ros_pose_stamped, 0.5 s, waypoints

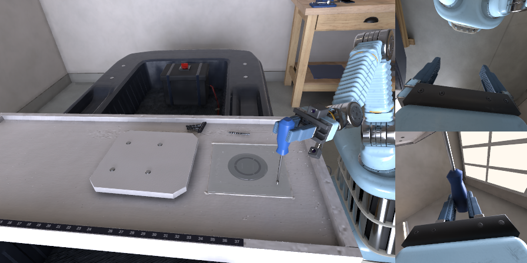R 451 -644 954, 60 -77 20, 79 62 -1, 29. L 311 -31 961, 0 0 -100, 0 100 0, 94. Camera 925 -758 1298, -80 -14 -59, -13 99 -7
right_pose: {position: {x: 0.4508, y: -0.6438, z: 0.9544}, orientation: {x: 0.275, y: 0.570, z: -0.341, w: 0.695}}
right_gripper: {position: 0.0287}
left_pose: {position: {x: 0.3108, y: -0.0309, z: 0.9615}, orientation: {x: 0.000, y: -1.000, z: -0.001, w: 0.001}}
left_gripper: {position: 0.0940}

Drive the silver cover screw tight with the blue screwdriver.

right_pose: {position: {x: 0.4499, y: -0.6452, z: 0.9475}, orientation: {x: 0.393, y: 0.501, z: -0.480, w: 0.603}}
right_gripper: {position: 0.0000}
left_pose: {position: {x: 0.3112, y: -0.0312, z: 0.9614}, orientation: {x: 0.000, y: -1.000, z: 0.000, w: 0.000}}
